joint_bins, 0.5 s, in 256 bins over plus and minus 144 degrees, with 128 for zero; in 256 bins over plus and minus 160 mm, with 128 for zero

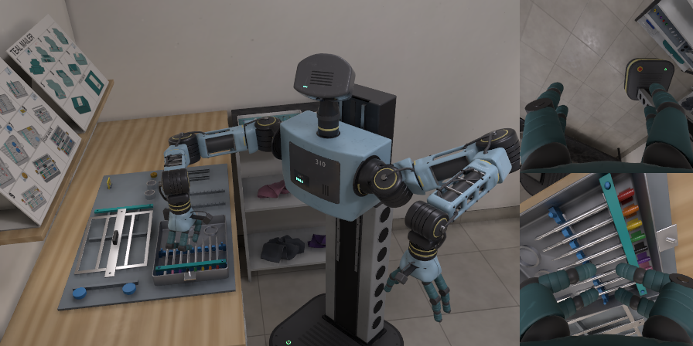R joints 85 39 -75 97 87 -102 27, 486 -152 69, 0 0 -100, 87 50 0, 20, tips 19 -19 109, 19 18 109, -19 18 109, -19 -18 109. L joints 50 134 -48 132 117 -80 96, 252 441 110, 0 0 -100, 0 -100 0, 112, tips 19 66 131, 19 -66 131, -19 -66 131, -19 66 131. Torso joints 604. Base. Camera 1056 860 980, -56 -65 -51, -73 68 -6

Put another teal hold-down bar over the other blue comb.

127 140 128 125 128 130 151 53 128 128 128 128 128 128 128 128 128 128 127 128 128 128 128 128 128 128 128 255 128 128 128 128 128 128 128 128 128 128 128 128 127 128 128 128
